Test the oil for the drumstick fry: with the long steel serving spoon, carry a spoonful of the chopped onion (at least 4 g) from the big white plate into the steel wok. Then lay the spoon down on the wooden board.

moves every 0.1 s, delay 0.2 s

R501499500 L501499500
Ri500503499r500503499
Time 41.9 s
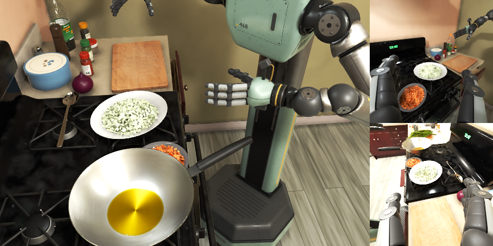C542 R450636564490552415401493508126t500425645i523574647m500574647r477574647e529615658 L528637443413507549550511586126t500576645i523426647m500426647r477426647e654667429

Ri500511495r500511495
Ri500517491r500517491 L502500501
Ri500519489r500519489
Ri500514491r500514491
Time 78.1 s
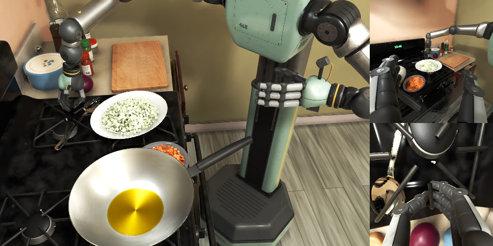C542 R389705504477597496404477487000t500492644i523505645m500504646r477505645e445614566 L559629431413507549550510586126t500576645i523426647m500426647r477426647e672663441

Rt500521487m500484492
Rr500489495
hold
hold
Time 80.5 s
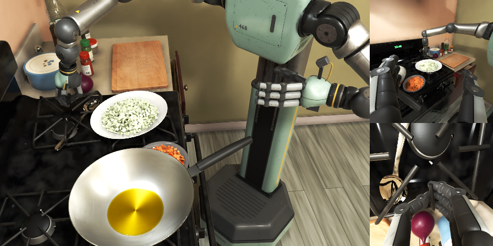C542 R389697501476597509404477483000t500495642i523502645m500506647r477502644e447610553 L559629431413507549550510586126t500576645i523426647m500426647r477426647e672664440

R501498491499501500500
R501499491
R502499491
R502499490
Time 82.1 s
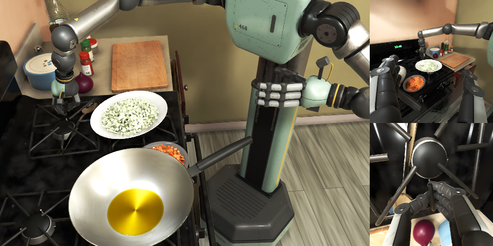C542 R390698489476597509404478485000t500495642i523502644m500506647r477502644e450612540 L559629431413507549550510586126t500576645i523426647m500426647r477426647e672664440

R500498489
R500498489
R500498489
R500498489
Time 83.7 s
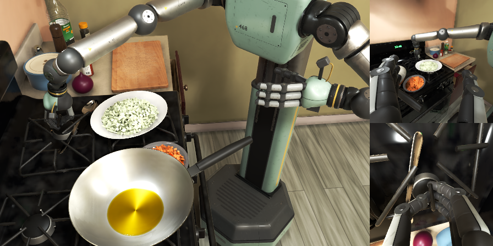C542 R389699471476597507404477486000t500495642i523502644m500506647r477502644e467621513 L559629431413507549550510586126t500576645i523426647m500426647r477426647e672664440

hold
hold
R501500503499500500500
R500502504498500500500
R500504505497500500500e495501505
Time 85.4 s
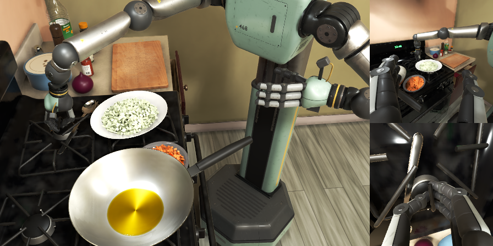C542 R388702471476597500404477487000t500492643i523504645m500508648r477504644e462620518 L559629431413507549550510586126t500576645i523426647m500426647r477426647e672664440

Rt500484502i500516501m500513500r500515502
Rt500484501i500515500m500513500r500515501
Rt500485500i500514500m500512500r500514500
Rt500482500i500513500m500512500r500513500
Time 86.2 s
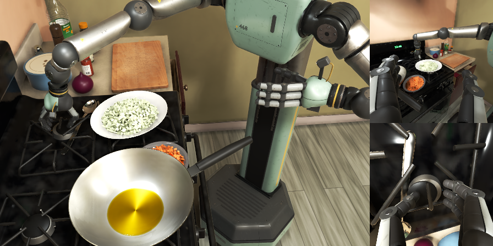C542 R388702471476597500404477487053t500464644i523534646m500535647r477535647e462620518 L559629431413507549550510586126t500576645i523426647m500426647r477426647e672664440

R502503502500500500500t500484499i500510500
hold
Rt500497500
Rt500505501i500502500
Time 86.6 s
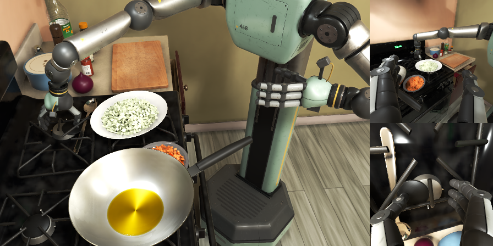C542 R388702472477597500403477487085t500441643i523547647m500544647r477544647e463620518 L559629431413507549550510586126t500576645i523426647m500426647r477426647e672664440

Rt500511502i500501500
Rt500519502i500496500m500496500r500496500
Rt500527501i500491500m500492500r500492500
Rt500531499i500487500m500488499r500488499
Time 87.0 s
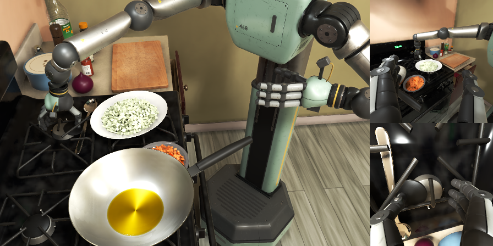C542 R389702471477597500403478487088t500439643i523549647m500544647r477545647e463620518 L559629431413507549550510586126t500576645i523426647m500426647r477426647e672664440

R498501503m500492499r500492499
R498495504t500496500i500503500m500507500r500507500
R500487505t500487501i500507500
R502481506
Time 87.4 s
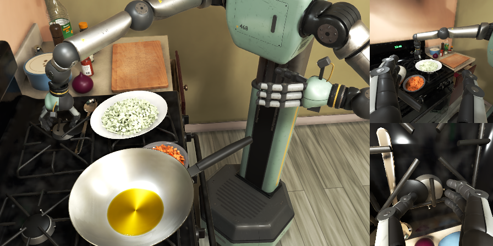C542 R389702472477597500403478487052t500465644i523538647m500535646r477535646e463620518 L559629431413507549550510586126t500576645i523426647m500426647r477426647e672664440

R504481509499501499500t500493500
R508485516499505496500
R513491523499509494500
R516495527499511492500
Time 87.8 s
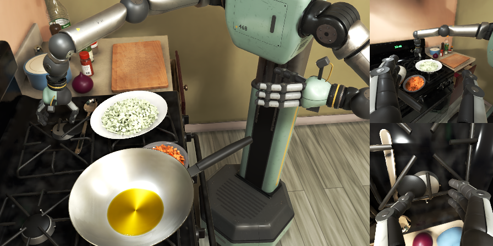C542 R388695473477597500403478488073t500454645i523544647m500544647r477544647e459614523 L559629431413507549550510586126t500576645i523426647m500426647r477426647e672664440

R517496530498511490500
R517497530498511490500e488494529
R518498530498512490500e490491529
R518502526499510492500e492493527
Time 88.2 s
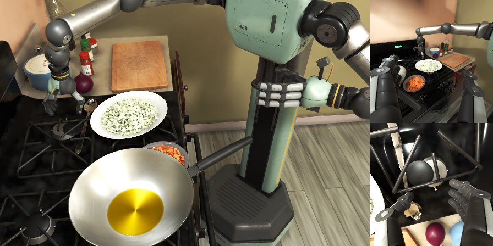C542 R394692483488599501401488502073t500454645i523545647m500544647r477545647e453610535 L559629431413507549550510586126t500576645i523426647m500426647r477426647e672664440

R517506523499508493500e493498526
R516509520499507494500e495500521
R515512519499506494500e495505522
R513512516499505496500e496507518
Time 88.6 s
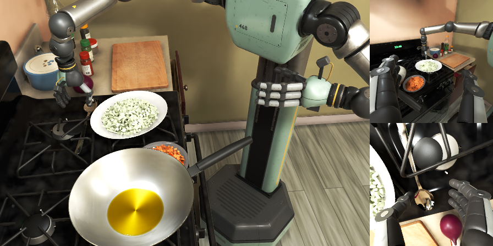C542 R401693494500600499402500517073t500453645i523545647m500544647r477545647e448607550 L559629431413507549550510586126t500576645i523426647m500426647r477426647e672664440

R511510514500504497500
R507505508500502498500
hold
hold
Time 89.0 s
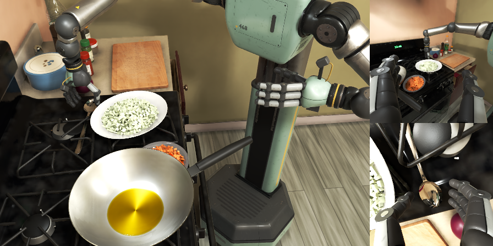C542 R406698501506600498403506525073t500453645i523545647m500544647r477545647e446608559 L559629431413507549550510586126t500576645i523426647m500426647r477426647e672664440

hold
R496491500500498502500
R491483497500497504500
R488477493500495507500
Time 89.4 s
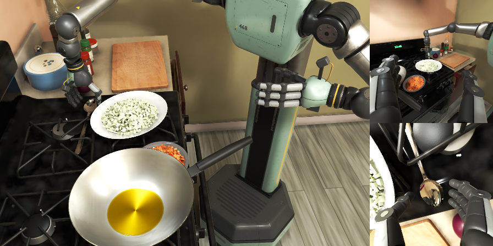C542 R407699501507600498404507526073t500453645i523545647m500544647r477545647e446609559 L559629431413507549550510586126t500576645i523426647m500426647r477426647e672664440

R486476490500494509500
R486480484500492512500
R488489478501490514500
R490494474501489515500
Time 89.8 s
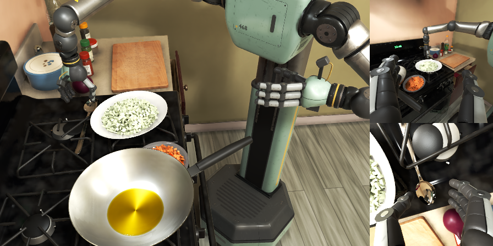C542 R401690498498600498402498519073t500453645i523545647m500544647r477545647e447604557 L559629431413507549550510586126t500576645i523426647m500426647r477426647e672664440

R489496474501489516500
R490496475500489516500
R490496475500489515500
R490496476500489515500
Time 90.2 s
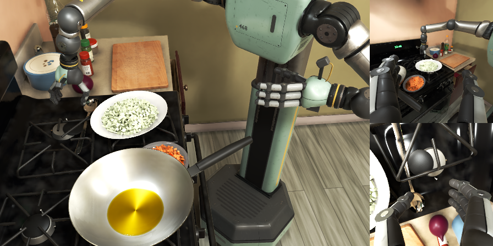C542 R396687487476597497403477503073t500453645i523545647m500545647r477545647e448602552 L559629431413507549550510586126t500576645i523426647m500426647r477426647e672664440

R491498478501490514500
R492505484500493510500
R494512489500495506500e500515493
R494517496500497504500e498521496
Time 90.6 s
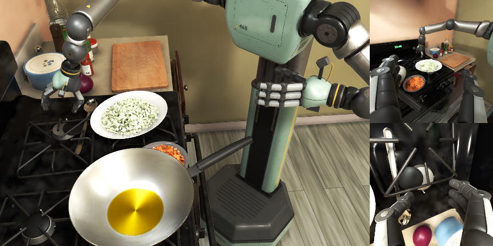C542 R391685476457590493411456488074t500453645i523545647m500545647r477545647e449602548 L559629431413507549550510586126t500576645i523426647m500426647r477426647e672664440

R496518500
R497517501
R498515500
R499511501
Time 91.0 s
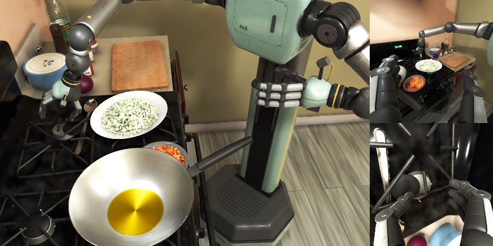C542 R388692473452587491414451484073t500453645i523545647m500545647r477545647e449608546 L559629431413507549550510586126t500576645i523426647m500426647r477426647e672664440

R500508501
R501506501
R501505501
R498505502
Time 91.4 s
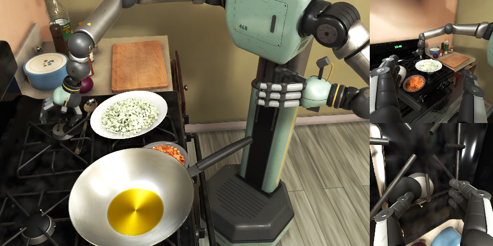C542 R387698473452587491414451484073t500454645i523545647m500545647r477545647e449612545 L559629431413507549550510586126t500576645i523426647m500426647r477426647e672664440

R494505501t500497500
R491504501
R491504502t500496501
R491504503
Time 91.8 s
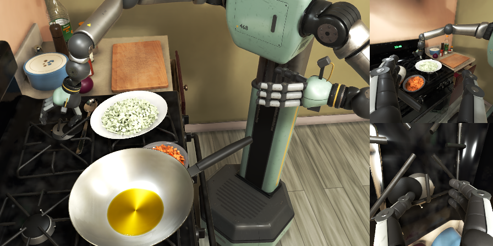C542 R387698472452587490414451484071t500456644i523545647m500545647r477545647e449612545 L559629431413507549550510586126t500576645i523426647m500426647r477426647e672664440

R492504503t500495501
R492504503
R491504503
R491505502t500495500
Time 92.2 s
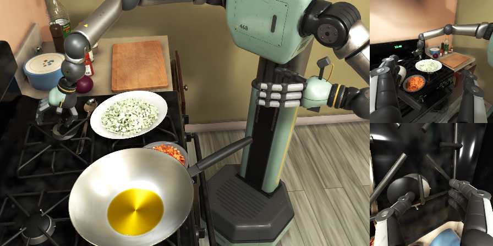C542 R384698472452587490414451484072t500455645i523545647m500545647r477545647e449613543 L559629431413507549550510586126t500576645i523426647m500426647r477426647e672664440

R492504502
R495502502t500495500
R498500503
R502497503
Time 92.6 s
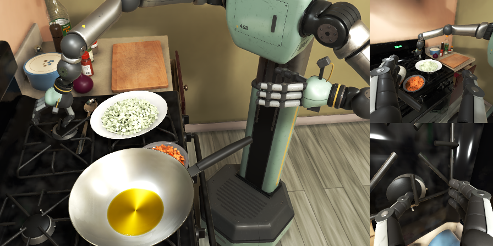C542 R381698472453588490414452484073t500454645i523545647m500545647r477545647e450614541 L559629431413507549550510586126t500576645i523426647m500426647r477426647e672664440

R505495503
R507493502
R507492501t500501500
R505495501t500503500
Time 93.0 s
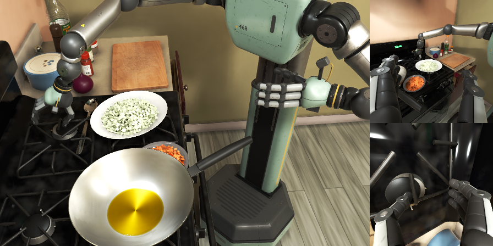C542 R381697472452587491414451484076t500451645i523545647m500545647r477545647e450613543 L558629431413507549550510586126t500576645i523426647m500426647r477426647e672664440

hold
hold
hold
R501499502
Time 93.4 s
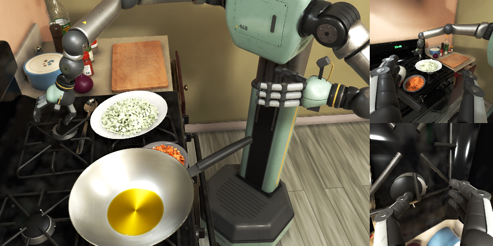C542 R383695472452587490415451484075t500452645i523545647m500545647r477545647e449612544 L559629431413507549550510586126t500576645i523426647m500426647r477426647e672664440

hold
R502500501
R504503499
R504506499
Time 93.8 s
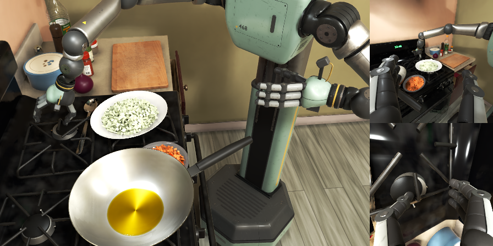C542 R383695473452587490414451484074t500453645i523545647m500545647r477545647e449612544 L559629431413507549550510586126t500576645i523426647m500426647r477426647e672664440

R503507500
R502506501
R502506501
R500506502
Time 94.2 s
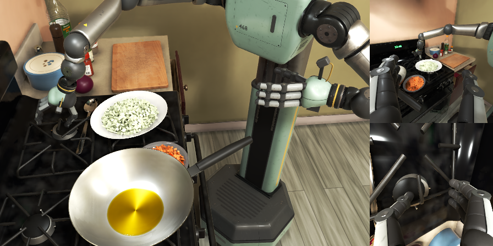C542 R384698472452587491414451484074t500453645i523545647m500545647r477545647e449613543 L559629431413507549550510586126t500576645i523426647m500426647r477426647e672664440

R496506502
R493505503t500496500
R492505504
R493505504t500495501
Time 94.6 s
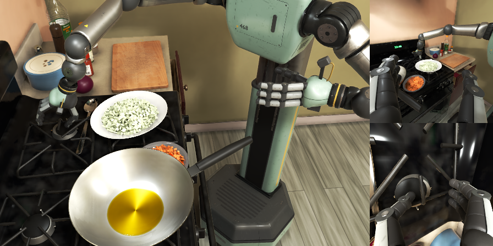C542 R384698472452587490414451484071t500456645i523545647m500545647r477545647e449614543 L559629431413507549550510586126t500576645i523426647m500426647r477426647e672664440

R493505504
R495502504t500494501
R499499504500500501500t500494501e500497500
R503495503t500494500e500493503
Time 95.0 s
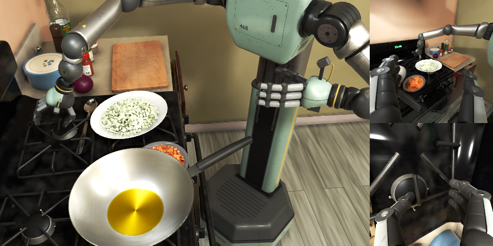C542 R381698472453587490414452484071t500456645i523545647m500545647r477545647e450614542 L559629431413507549550510586126t500576645i523426647m500426647r477426647e672664440

R509490502t500494500
R512485502t500498500
R512481502t500502500
R511479503
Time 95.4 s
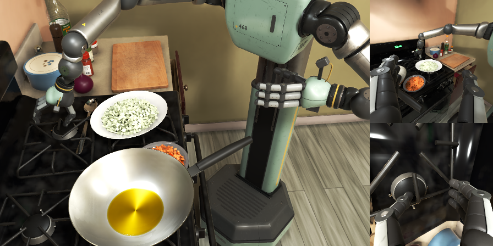C542 R383696473452587491414451484076t500451645i523545647m500545647r477545647e449612544 L558629431413507549550510586126t500576645i523426647m500426647r477426647e672664440

R510477505500501498500t500503500
R512481512500502494500
R516491522501504489500
R519499531501505485500
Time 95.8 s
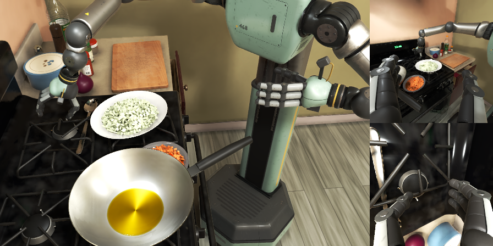C542 R387688474452587490414451485075t500452645i523545647m500545647r477545647e449607548 L559629431413507549550510586126t500576645i523426647m500426647r477426647e672664440

R521503535502506483500e498497515
R522504537502506482500e498496512
R521504535502505482500e499494511
R519507531501505484500e500492511
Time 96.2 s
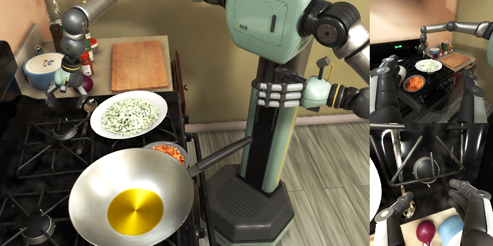C542 R395686485470595495405469490074t500453645i523545647m500545647r477545647e447605555 L559629431413507549550510586126t500576645i523426647m500426647r477426647e672664440

R517512525501504487500e500497508
R515517519501503491500
R512520515501502493500
R511520512500501495500
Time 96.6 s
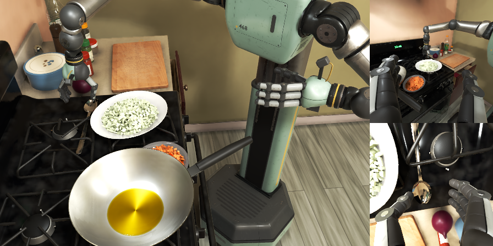C542 R403690498492600498400492496074t500453645i523545647m500545647r477545647e447602561 L559629431413507549550510586126t500576645i523426647m500426647r477426647e672664440

R509518509500501496500
R507513507
hold
hold
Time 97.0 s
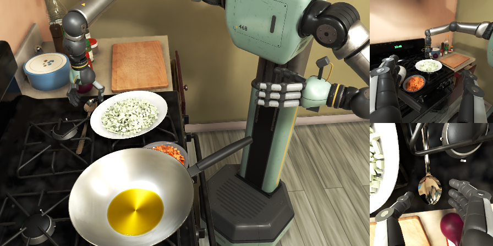C542 R408698503500600499400500499074t500453645i523545647m500545647r477545647e446607564 L559629431413507549550510586126t500576645i523426647m500426647r477426647e672664440

R501499501
hold
R500502501 Le501494501
R500505501
R501508501
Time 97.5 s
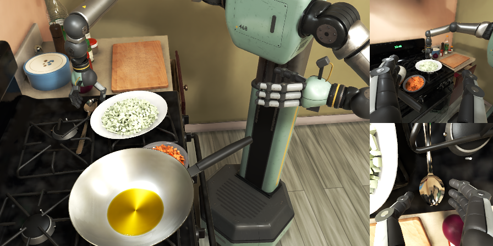C542 R409700504501600499400501499074t500453645i523545647m500545647r477545647e446608565 L559629431413507549550510586126t500576645i523426647m500426647r477426647e672664440

R501510502
R500509500
R500509500
R501507501
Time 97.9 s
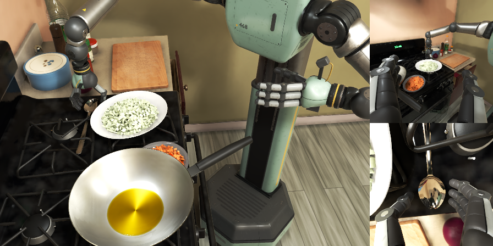C542 R409703504501600500400501499074t500453645i523545647m500545647r477545647e445609564 L559629431413507549550510586126t500576645i523426647m500426647r477426647e672663441

hold
hold
hold
Rt500503500i500497500m500497500r500496500
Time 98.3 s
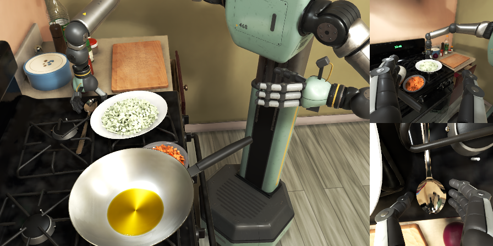C542 R408707504501600499400501499074t500453645i523545647m500545647r477545647e445610564 L559629431413507549550510586126t500576645i523426647m500426647r477426647e672663440

Rt500506500i500493500m500493500r500493500
Rt500509500i500490500m500490500r500490500
Rt500511500i500488500m500488500r500489500
Rt500511500i500489500m500489500r500489500
Rt500503500i500495500m500500499r500495500
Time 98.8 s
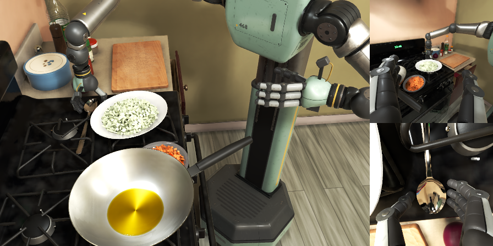C542 R409707504501600499400501499065t500457645i523539647m500539647r477539647e445610564 L559629431413507549550510586126t500576645i523426647m500426647r477426647e672663440

Rt500498500i500495500m500501500r500495500
Rt500511498i500496499m500494499r500496499
Rt500522495i500491498m500487498r500491498
Rt500531491i500488497m500484497r500488497
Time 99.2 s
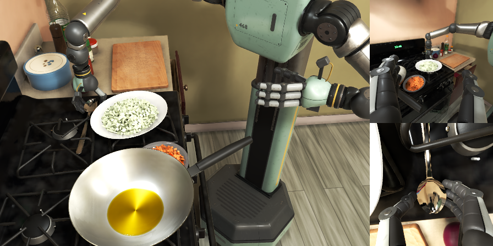C542 R409707504501600499400501499058t500461646i523531647m500536647r477532647e445610564 L559629431413507549550510586126t500576645i523426647m500426647r477426647e672663440

Rt500528492r500487497
Rt500528492i500487497m500483497r500485497
hold
hold
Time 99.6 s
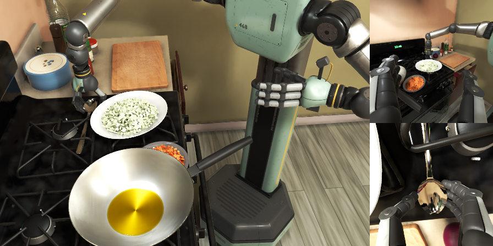C542 R408707504501600499400501499053t500464645i523528646m500534647r477530646e445610564 L559629431413507549550510586126t500576645i523426647m500426647r477426647e672663440

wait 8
R501497500
hold
hold
hold
R502497506500501500500
R503496512501502500500
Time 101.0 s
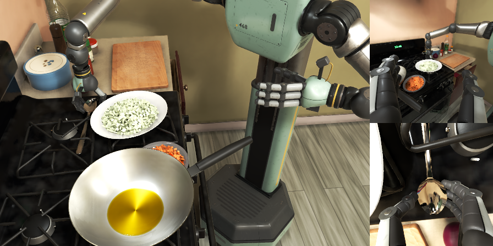C542 R409706504501600499400501499053t500464645i523528646m500534647r477530646e445610564 L559629431413507549550510586126t500576645i523426647m500426647r477426647e672663441

R503496515501503500500
R503495514501503500500
R503495514501502500500
R504495514502502500500
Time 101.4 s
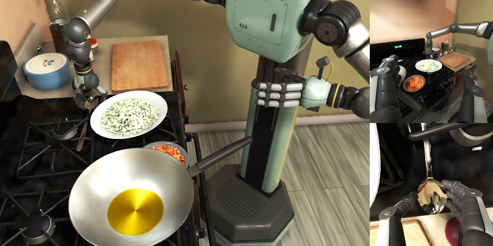C542 R409705508501600501400501502053t500464645i523528646m500534647r477530646e445610567 L559629431413507549550510586126t500576645i523426647m500426647r477426647e672663441

R505496514
R504496514501502499500
R504496514501502499500
R503497512501502500500
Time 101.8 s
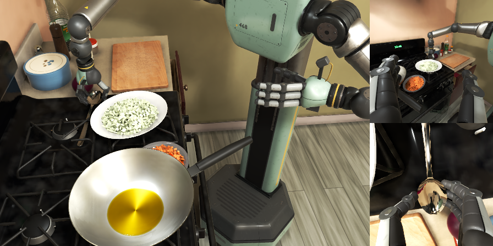C542 R410704514501600503400501505053t500464645i523528646m500534647r477530646e445609572 L559629431413507549550510586126t500576645i523426647m500426647r477426647e672663441

R502498508
hold
R501499500
hold
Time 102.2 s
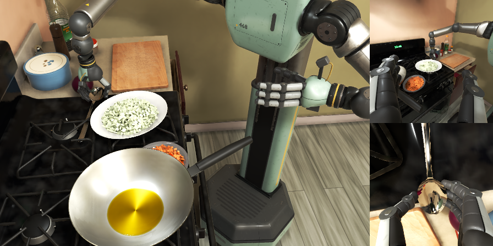C542 R411703518502600504400501507053t500464645i523528646m500534647r477530646e445609576 L559629431413507549550510586126t500576645i523426647m500426647r477426647e672663440

hold
hold
R503498508500501500500 L494500505497499501500t500496500i500504500m500504500r500504500
R506498515500502500500e501498511 L486502508493498503500t500493500i500507500m500507500r500507500
R507498519500503500500e502496516 L478503512489497505500t500490500i500510500m500510500r500510500
